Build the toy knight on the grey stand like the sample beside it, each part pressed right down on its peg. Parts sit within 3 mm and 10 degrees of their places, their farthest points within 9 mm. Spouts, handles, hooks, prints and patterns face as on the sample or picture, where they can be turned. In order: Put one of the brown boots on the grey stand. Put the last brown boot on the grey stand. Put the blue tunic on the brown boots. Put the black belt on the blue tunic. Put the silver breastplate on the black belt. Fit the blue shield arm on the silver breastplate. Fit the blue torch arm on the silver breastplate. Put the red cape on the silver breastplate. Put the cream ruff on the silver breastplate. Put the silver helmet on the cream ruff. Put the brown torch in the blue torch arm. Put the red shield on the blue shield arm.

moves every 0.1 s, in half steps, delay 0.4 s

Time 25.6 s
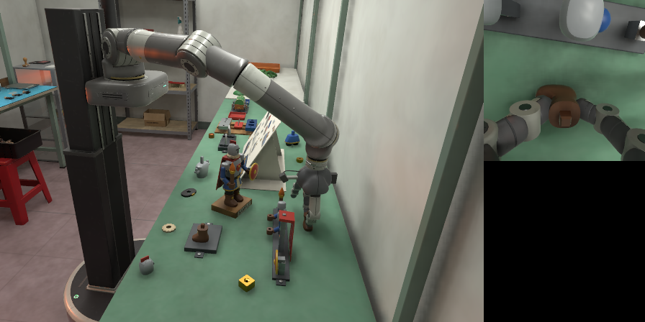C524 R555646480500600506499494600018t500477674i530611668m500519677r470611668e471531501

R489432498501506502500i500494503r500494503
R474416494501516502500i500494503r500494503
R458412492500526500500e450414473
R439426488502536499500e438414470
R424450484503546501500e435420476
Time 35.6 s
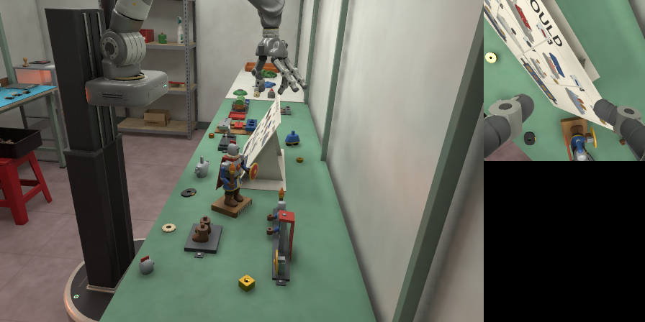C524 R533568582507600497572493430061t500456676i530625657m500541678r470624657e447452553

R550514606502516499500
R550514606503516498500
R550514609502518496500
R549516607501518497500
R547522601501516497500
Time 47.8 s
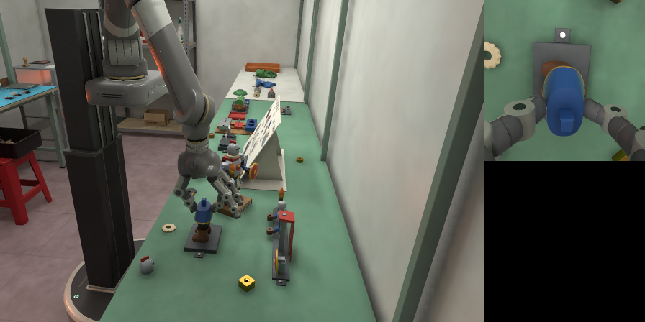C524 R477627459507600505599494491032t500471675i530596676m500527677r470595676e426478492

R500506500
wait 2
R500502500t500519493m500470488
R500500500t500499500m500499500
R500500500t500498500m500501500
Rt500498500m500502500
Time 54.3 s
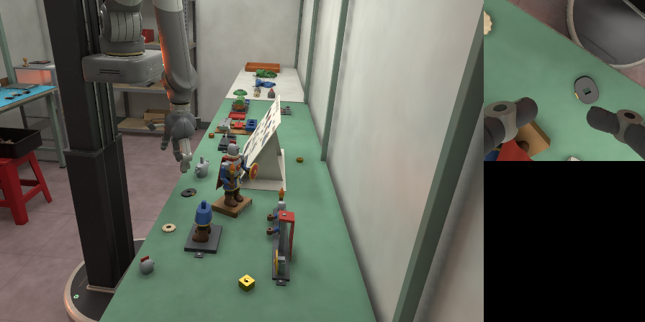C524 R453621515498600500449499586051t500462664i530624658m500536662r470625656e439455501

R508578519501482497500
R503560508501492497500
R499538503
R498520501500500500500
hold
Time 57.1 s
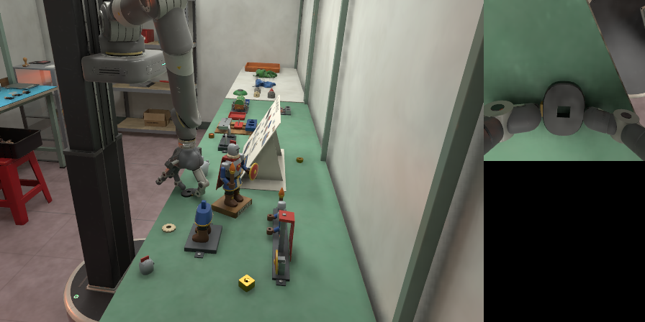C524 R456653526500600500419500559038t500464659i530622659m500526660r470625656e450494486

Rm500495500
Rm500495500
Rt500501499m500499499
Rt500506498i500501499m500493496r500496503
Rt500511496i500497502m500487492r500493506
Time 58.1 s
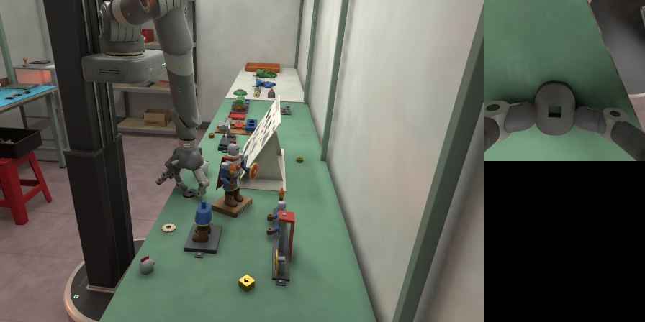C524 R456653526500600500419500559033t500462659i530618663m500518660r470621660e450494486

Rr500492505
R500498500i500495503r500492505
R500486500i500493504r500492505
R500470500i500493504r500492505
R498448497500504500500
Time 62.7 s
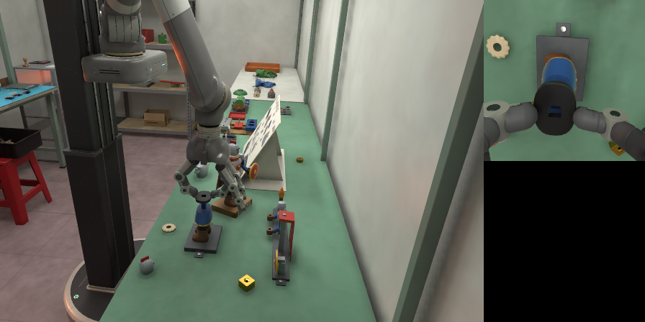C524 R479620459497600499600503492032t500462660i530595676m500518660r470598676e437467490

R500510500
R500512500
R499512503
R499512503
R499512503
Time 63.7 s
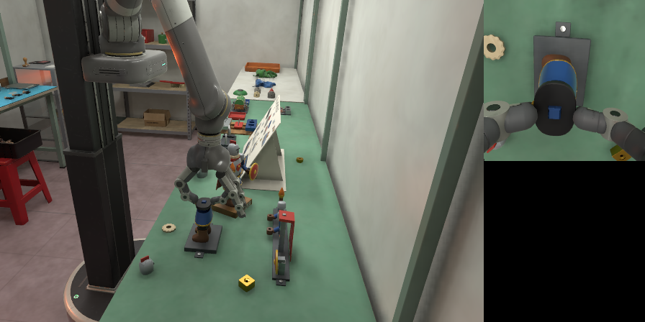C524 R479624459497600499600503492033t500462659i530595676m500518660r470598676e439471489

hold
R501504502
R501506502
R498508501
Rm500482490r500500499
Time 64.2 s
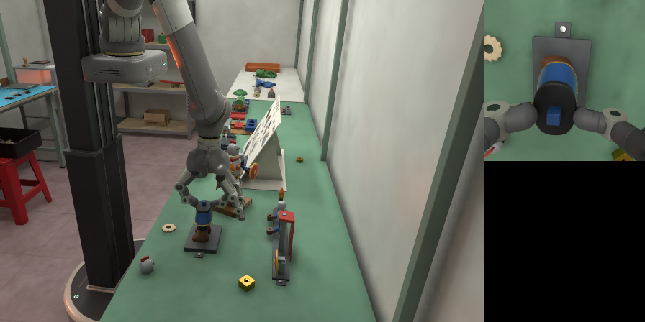C524 R479626459497600499600503492033t500462659i530595676m500518660r470598676e440472489

hold
R501508502
Rm500482491r500497501
hold
Rt500511496m500486494r500498501
R498504501t500504499m500495498r500501500
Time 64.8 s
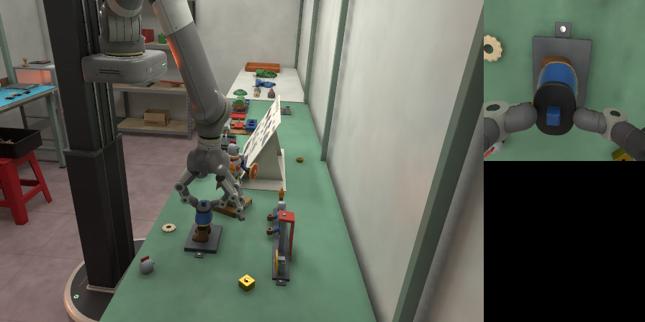C524 R479626459497600499600503492033t500462659i530595676m500518660r470597675e440473489

R498500501t500499501m500501500r500502499
R500498500t500497504m500502500r500502499
Rt500497506m500504500
Rt500495508m500505500
R500500500t500492512i500515492m500516503r500514493
Ri500517491m500515503r500517490
Rt500497505i500517490r500516490
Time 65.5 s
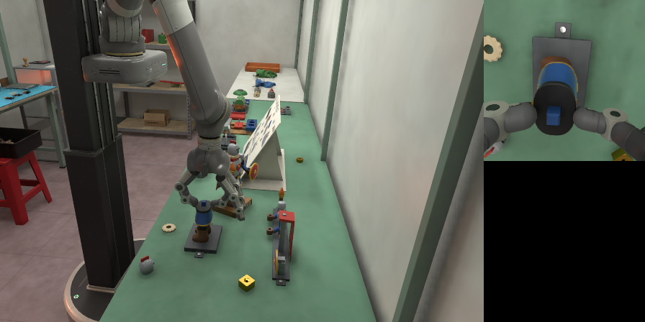C524 R479626459497600499600503492035t500461661i530595676m500519660r470597675e440472489

Rt500499500i500515490r500514490
Rt500505493i500512491r500512491
R500498500t500507490i500510491r500509493
R500482500t500508488
R500466500t500505493i500503497r500502498
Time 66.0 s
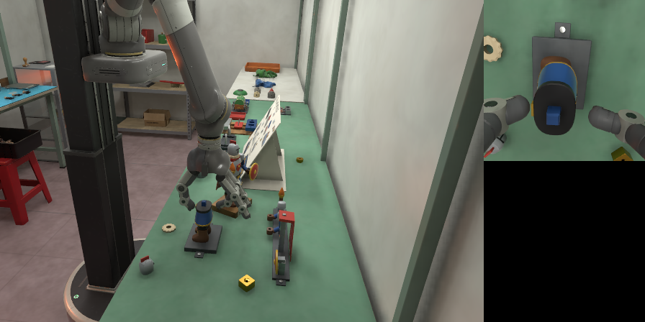C524 R479626459497600499600503492059t500452673i530612667m500535663r470613666e440472489

R500460500i500505496
R499464503i500505496
R500480500i500505496r500502498
R500494500t500500499r500503497
Ri500501499
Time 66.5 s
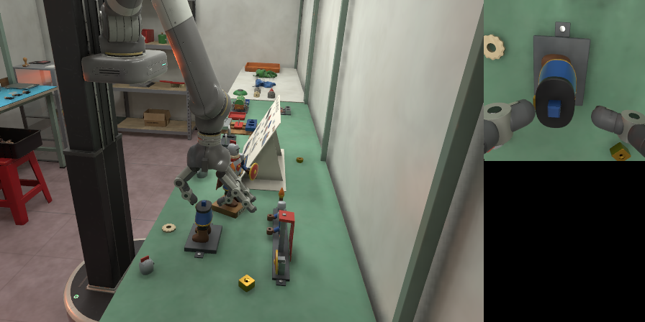C524 R479620459497600499600503492052t500461662i530621661m500536663r470623658e438468490

hold
Rt500500501
Rt500493507m500507506
Rt500477515m500524514
Rt500460516m500536516
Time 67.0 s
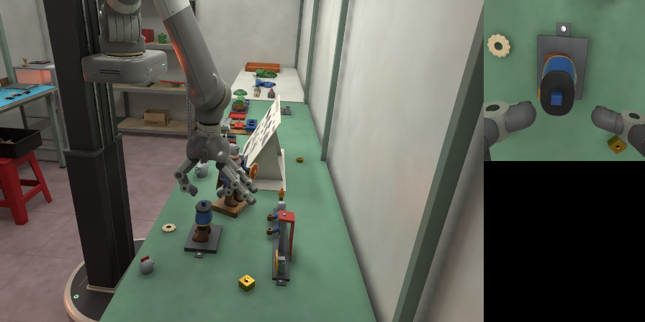C524 R479617459497600499600503492052t500461661i530625656m500536663r470622659e437466491

Rt500459511m500541510
Rt500466502m500527503
Rt500481498m500519499
Rt500491498
Rt500497499m500505499
R500498500t500503499m500496499r500503497
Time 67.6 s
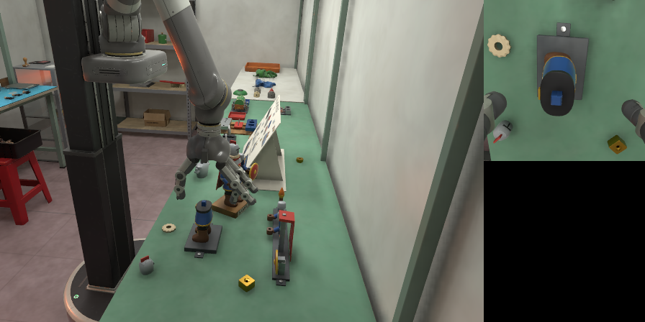C524 R479618459497600499600503492142t500416678i530625657m500582680r470622659e437466491

R499488503t500511500m500488500
R498474511t500511499
R495456525500502500500t500510499m500489499r500503497
R494442541500504500500t500508499m500489499
R493430561500506500500t500507500m500489500
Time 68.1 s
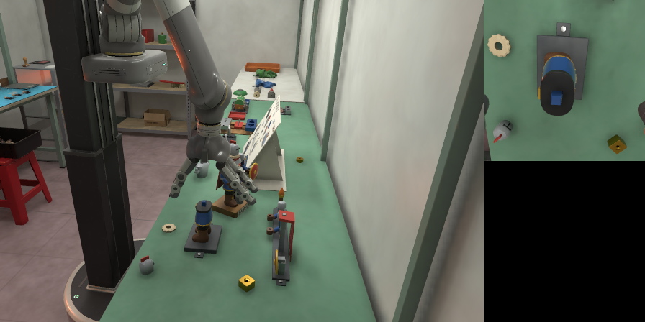C524 R479616459497600499600503492149t500413677i530625657m500585678r470622660e436465492

R493424575500508500500t500507500m500488500
R490424582500508500500t500507500m500487500
R488428588500508500500t500507500m500488500e471432568
R486434594501508502500t500508500m500488500
R486442597503510501500t500508499m500488500
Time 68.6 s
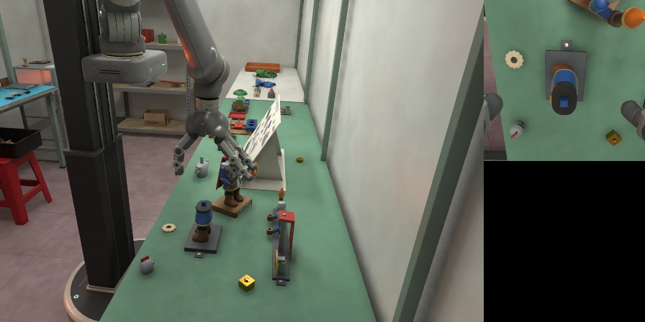C524 R478600472498600498599502488118t500426676i530625657m500567678r470621660e433449504

R486456604503510501500t500509500m500488500
R485470609500510500500t500509500m500489500
R487488613500510500500t500510500m500495500
R487506613503512501500t500510500m500496500
R487526608503510501500t500510500
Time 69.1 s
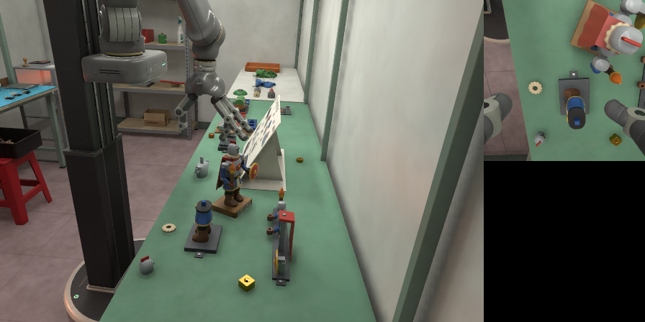C524 R474583499498600498598501479090t500436676i530625657m500549678r470621660e425432525

R487540601502510499500t500510500
R489548587500508500500t500501500i500499501m500496500e551512514
R491548572501506502500t500507499i500496503m500486498r500501499e558520511
R491550564501506502500t500505500i500499500m500501500r500504496
R493552561501506502500i500501499m500503500r500504496
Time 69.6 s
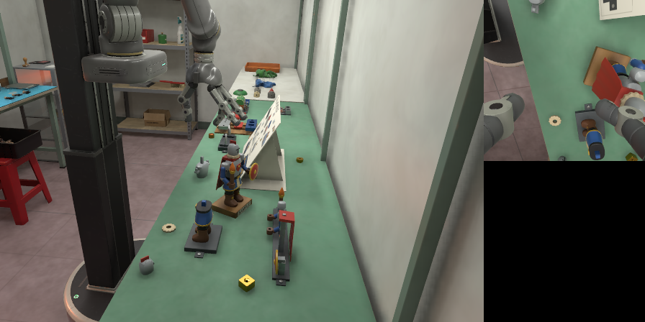C524 R470586529499600497595500469070t500449676i530625657m500542678r470621660e430427539

R492552559502506503500
R493554553501506504500r500503497
R494554548500504500500
R494552548499504498500r500503497
R493552546498504497500r500503497
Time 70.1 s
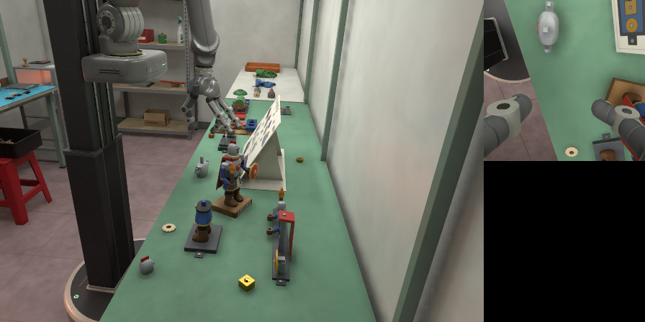C524 R467600548496600498593503463062t500455676i530625657m500541678r470620661e449435547

R494556541498504494500r500503497
R495556532500502493500r500503497
R498544518r500503497
R498530508
R499514503r500505496
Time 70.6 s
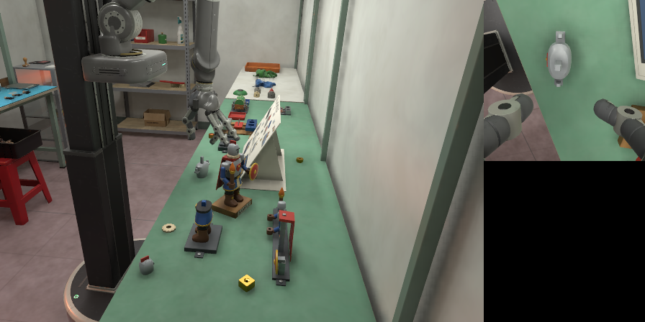C524 R466618561498600497591501459062t500456676i530625656m500541678r470617663e468448569

Rr500506495
hold
Rr500505496
R499504498499502498500r500505496
R496514501500500493500r500505496
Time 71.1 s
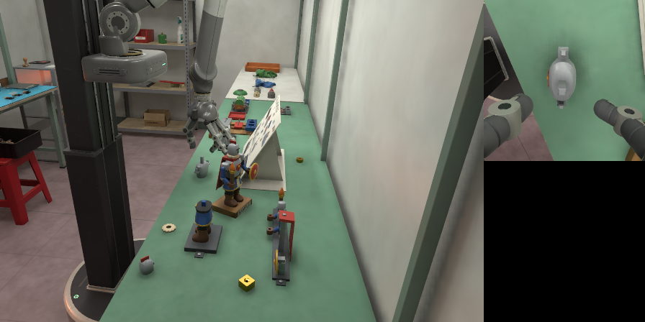C524 R465623563499600497591500459062t500455676i530625657m500541678r470618663e474456577

R494528502500498490500r500503497
R496550501500498493500
R497568499499498496500
R500570500
R500560500
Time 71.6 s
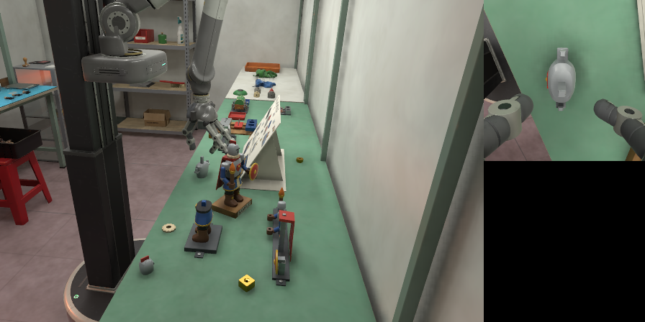C524 R465628563504600497591495459062t500456676i530625656m500541678r470623658e477461582

R497540499
R499524498
R500512500
hold
R500498500
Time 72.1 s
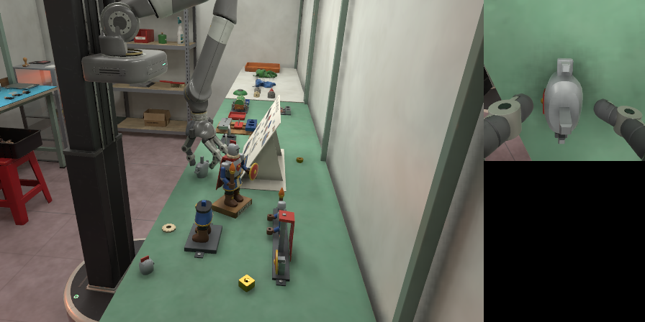C524 R464644563505600497591494460062t500456676i530625657m500541678r470624657e486481586

hold
hold
R500500500t500501500
Rt500505500m500495500
hold
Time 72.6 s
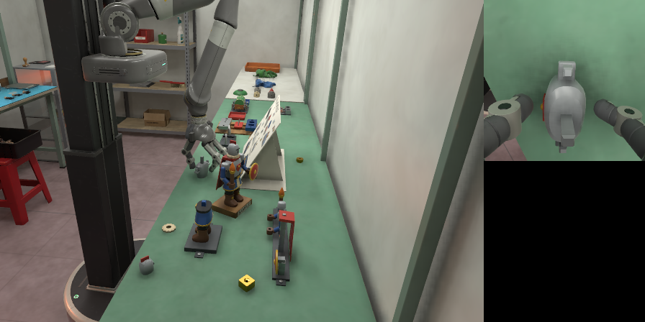C524 R464644563505600497591494460062t500456676i530625657m500541678r470624657e487483586

Rt500505500
Rt500505500m500495500
Rt500505500m500496500
Rt500505500m500495500
Rt500505500m500496500
Rt500506500m500496501
Rt500506500m500496501
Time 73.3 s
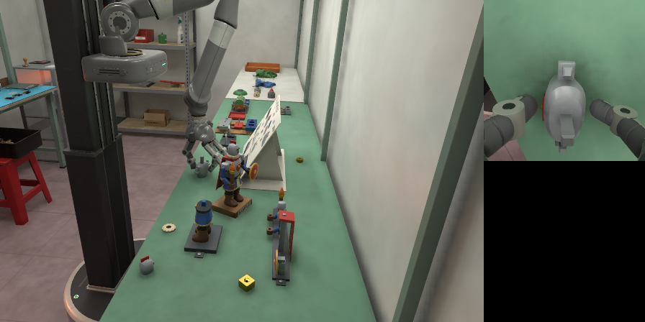C524 R464644563505600497591494460051t500461676i530625657m500536678r470624657e487483587

Rt500506500m500495500
Rt500501500m500498500
Rt500515495i500496504m500476491r500497503
Rt500529488i500493506m500456479r500493506
Rt500538482i500493506m500445468
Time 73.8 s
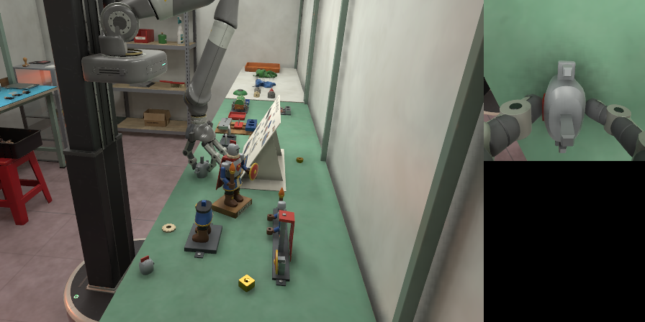C524 R464644563505600497591494460038t500469676i530625657m500530679r470624657e487483587

Ri500492506m500447469r500492506
Rt500537483i500492506m500446469r500492506
Ri500492506r500492506
Ri500492505r500492505
Ri500492505r500492505
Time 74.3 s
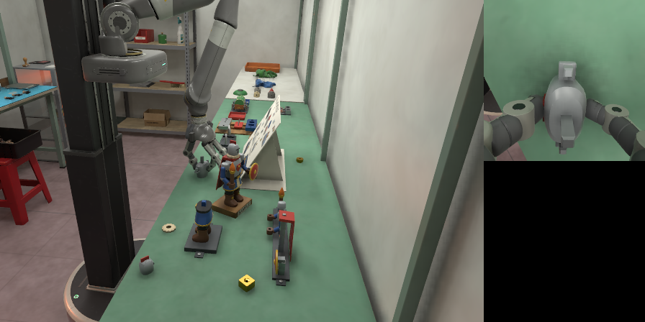C524 R464644563505600497591494460034t500471675i530617664m500528677r470616664e487483586

R500490500i500492505r500492505
R500476500499500503500i500492505r500492505
R501456497500500507500i500492504r500493504
R502436496501500509500
R502418492501500509500e452400462
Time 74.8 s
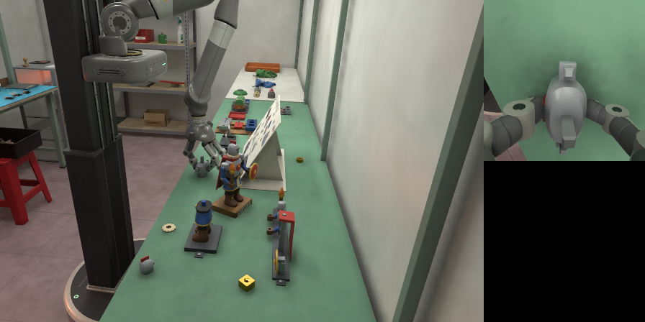C524 R465643563505600497591494460034t500471675i530605672m500528677r470605672e487482586

R503408486500498507500i500496501r500498501e440392447
R502408482500498507500e430394419
R503422476503498508500e433414405
R506434469503498508500e434432402
R505438468502498506500e429442403
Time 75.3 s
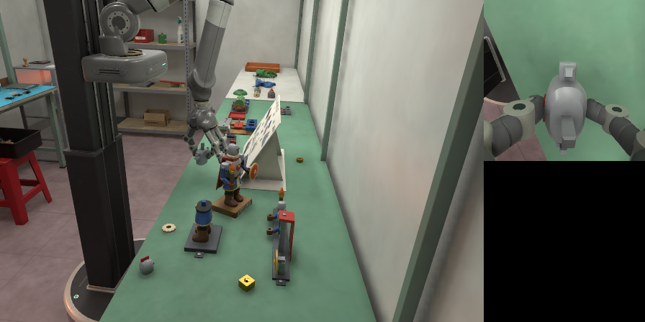C524 R465622561498600497592500461034t500471675i530596675m500528677r470599675e476458577

R505438461502498503500e423448412
R506438448503496501500e418452425
R506438441504496499500e415456442
R507438425504494495500e413460458
R511440410502492492500e418466471
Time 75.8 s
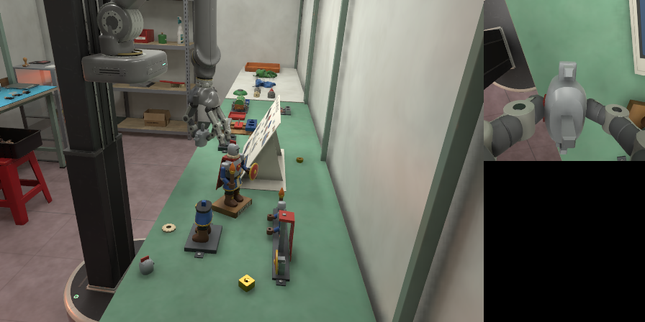C524 R466605553494600499593505463034t500471675i530594676m500528677r470598675e456438552

R510448401502490492500e430476475
R511456398500490493500
R512464393497490492500
R513474387495490493500
R512488383497490495500
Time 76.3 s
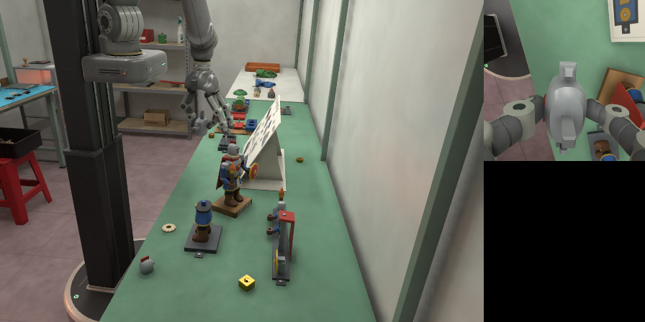C524 R468587528500600501595500470034t500471675i530594676m500528677r470598675e433428541

R512500383498490497500
R513512384496490498500
R513524387497490499500
R513538392498490501500
R513548394499490498500
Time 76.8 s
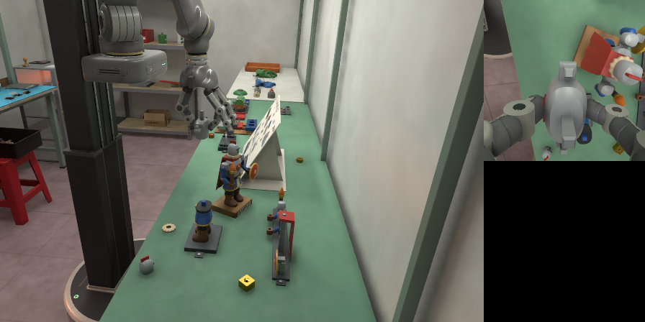C524 R472583496505600500598495479034t500471675i530594676m500528677r470598675e425429528

R512556400499490498500
R509564409497492499500
R508568437497494499500
R506566462
R503550483
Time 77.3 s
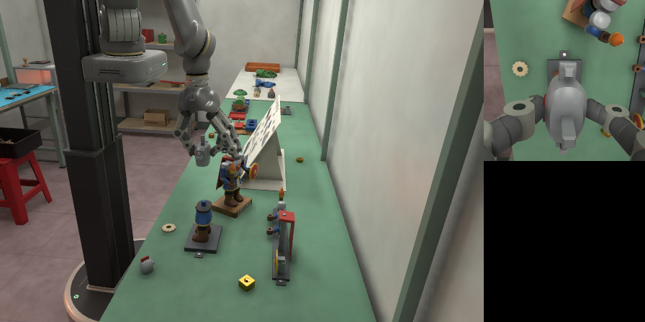C524 R475596467505600500599495489034t500471675i530594676m500528677r470598675e429444507

R501532497
R501516502
hold
hold
hold
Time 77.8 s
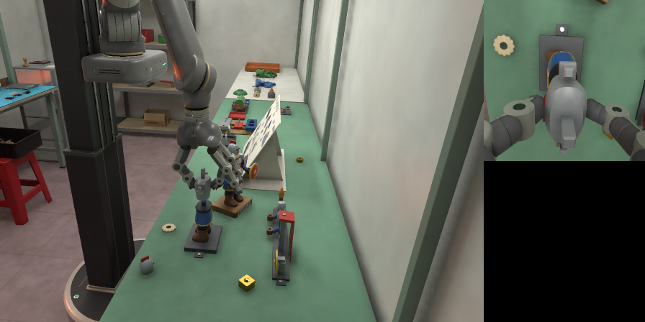C524 R476609459506600500599495491034t500471675i530594676m500528677r470598675e433457496

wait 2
R501502502500498500500
R501506502500496500500
R501510502
R500510500
R500510500
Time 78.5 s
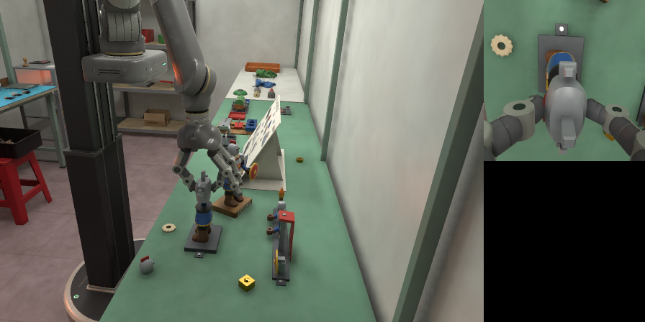C524 R476610459506600499599494491034t500471675i530594676m500528677r470598675e434458496

R500510500
R501510502
R499510503
R498510501
R500508500
